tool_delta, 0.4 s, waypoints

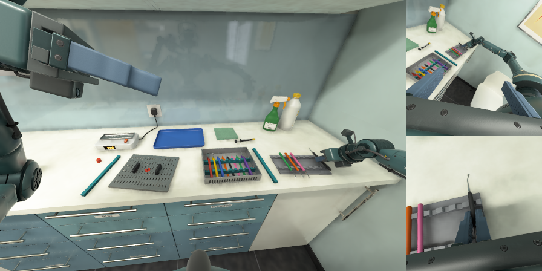R 541 438 460, 0 80 60, 100 0 -1, 8. L -80 50 206, 88 41 23, 36 -27 -90, 110. Base. Head -1 34. Camera 468, 0 55 83, 100 0 0

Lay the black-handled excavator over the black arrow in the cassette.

R526459461501500499492 L500500500 B500500500 E501499
